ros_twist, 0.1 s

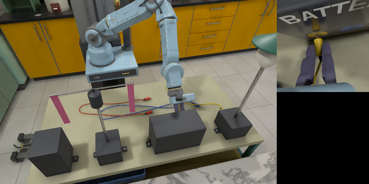R 621 306 48, 69 1 -72, 1 -100 0, 12. Base. Camera 1054 58 631, -72 12 -68, 20 98 -3

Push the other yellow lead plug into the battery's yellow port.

twist: {linear: {x: 0.031, y: 0.004, z: -0.002}, angular: {x: 0.00, y: 0.00, z: 0.00}}
gripper: {position: 0.000}
cmd_vel: {linear: {x: 0.000, y: 0.000}, angular: {z: 0.00}}
